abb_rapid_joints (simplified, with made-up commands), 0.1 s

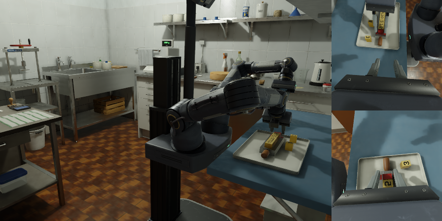R joints 14 58 65 109 119 -42 -10, 386 114 60, 1 60 -80, 100 -2 0, 39. L joints 91 47 106 103 150 -88 -71, 349 292 150, -1 -58 -81, -100 1 0, 39. Torso joints 453. Base. Camera 569 -1057 456, -55 79 -27, 82 57 0
T_ROB_R: MoveAbsJ [13.5,58.5,65.1,109.0,118.7,-42.4,-9.9], v10, fine, tool0;
T_ROB_R: g_MoveTo 38.7;
T_ROB_L: MoveAbsJ [91.3,47.4,106.3,103.3,149.7,-87.6,-71.1], v10, fine, tool0;
T_ROB_L: g_MoveTo 39.3;
Set_torso [453.1];
Set_base [0.0,0.0,0.0];

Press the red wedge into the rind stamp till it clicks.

T_ROB_R: MoveAbsJ [14.7,56.1,68.8,108.4,122.3,-45.6,-11.1], v150, fine, tool0;
Set_base [-0.1,-0.1,0.0];
